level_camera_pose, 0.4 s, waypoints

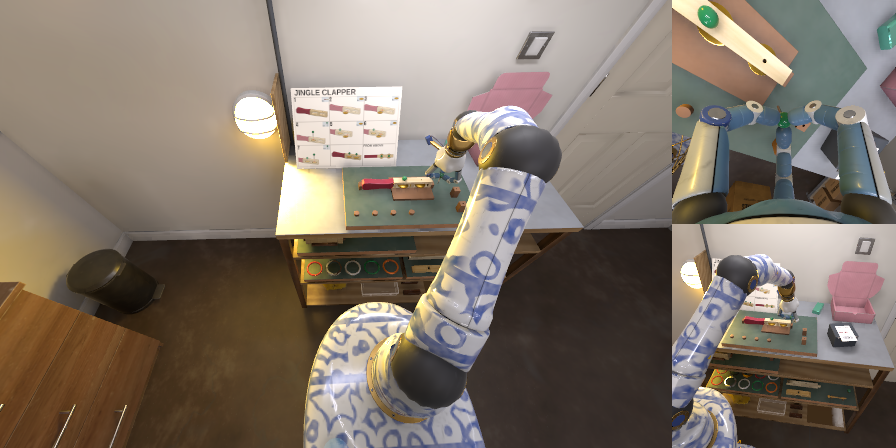R 365 607 649, 11 95 29, 98 -16 14, 11, tips 0 -13 132, 12 7 132, -12 7 132. Base. Camera 724, 0 81 59, 100 0 0
R591652412511595529598484514011t500500500i500500500m500500500 B500500500

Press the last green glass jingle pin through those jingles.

R581652422509595530596484523000t500508495i487493490m512493491
